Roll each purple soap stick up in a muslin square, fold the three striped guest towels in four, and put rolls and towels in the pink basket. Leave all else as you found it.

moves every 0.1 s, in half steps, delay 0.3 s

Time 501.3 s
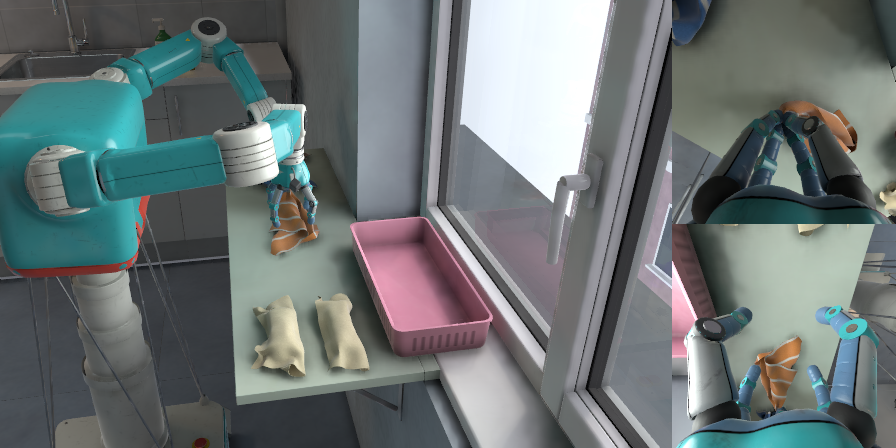C528 R474654553499600501419499558089t500449623i551500623m500551623r449500623e462591482 L464673631520598504595480525000t500506625i508500627m500493628r496500624e412585676

R498496499
Rt500504500i498500500m500497500r503500500
R496500504498494499500t500512500i490500500m500489500r511500500 L498498499
R493506510498488499500t500513500i489500500m500488500r512500500 L498500499
R490514515500482500500t500510500i489500500m500488500r512500500 L499504502
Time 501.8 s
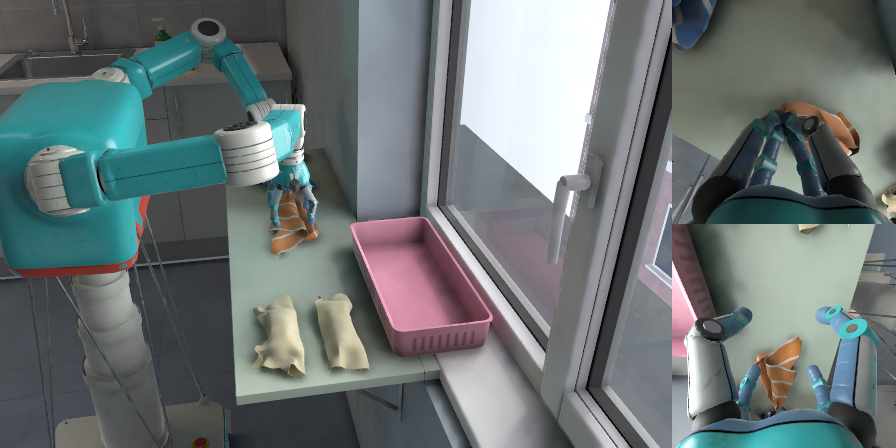C528 R474654553499600501419499558089t500449623i551500623m500551623r449500623e462591482 L464674631520598504595480525000t500506625i508500627m500493628r496500624e412585676

R488518519502476501500t500511500i488500500m500488500r512500500 L499504502
R488518521500474500500t500511500i488500500m500488500r512500500 L497504501
R485518521500474500500t500512500i488500500m500488500r512500500 L497504501
R485520521500474500500t500506500i493500500m500494500r506500500 L497504501
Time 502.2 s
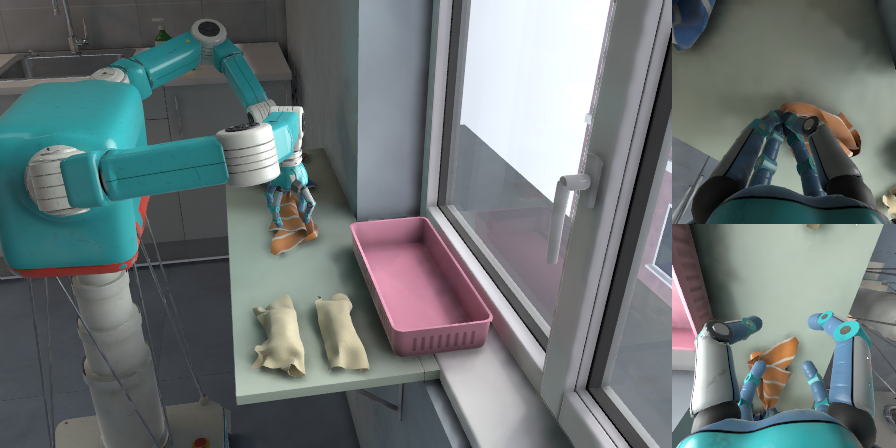C528 R473658556499600500412499547062t500463623i539500624m500538623r462500623e463593485 L464675631520598504595480525000t500506625i508500627m500493628r496500624e412586676

R487520522501474498500t500506498i490500497m500491497r509500497 L499504502
R487520522500474500500t500503500i494500500m500495500r505500500 L499504502
R487518522500474500500t500505499i492500498m500493498r507500498 L496504503
R488520521500476500500t500499501i501500501m500501501r499500501e498510521 L496506503m500540468r531500473
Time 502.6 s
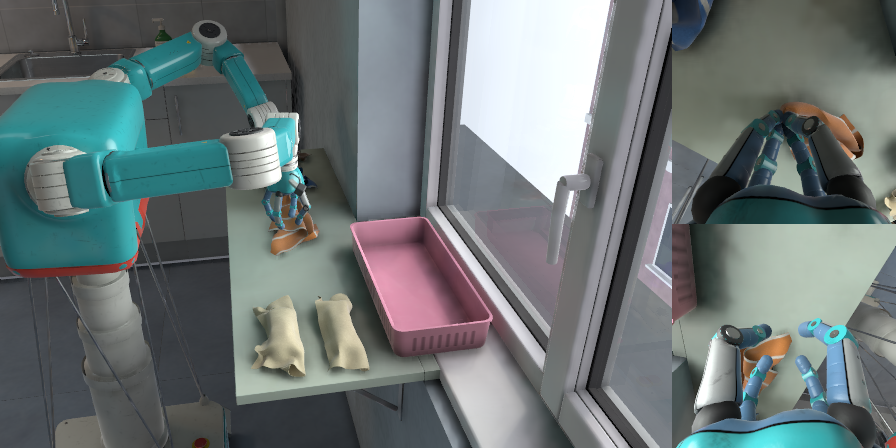C528 R470663561500600500404500528041t500473623i528500623m500528623r473500623e463597490 L464676632520598504595480525000t500506625i508500627m500493628r496500624e412586676

R488520521500476500500t500503499i495500498m500496499r504500499e498508521 L497506501e504500497
R488520521500478500500t500508497i488500495m500488496r512500496 L497506501
R488522519500482500500t500501500i499500500m500499500r501500500 L499504502
R489524517t500498502i504500502m500503502r497500502 L496506503
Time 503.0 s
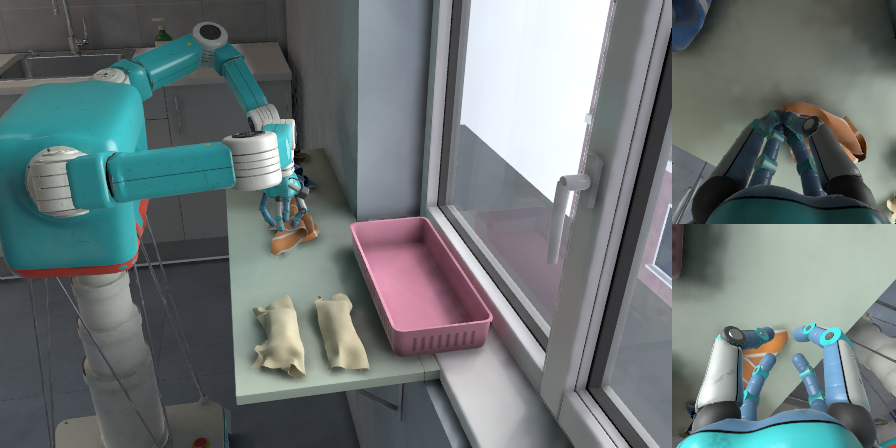C528 R467668566499600500400499509034t500476623i523500622m500523622r477500622e463599496 L463678632520598504595480525000t500506625i508500627m500494628r496500623e413587676

R491522518503498499500t500495502m500507503 L499506502
R491524518 L499506502
R492526516500500500500t500499500 L498506504
R492526516r499500500 L496506503
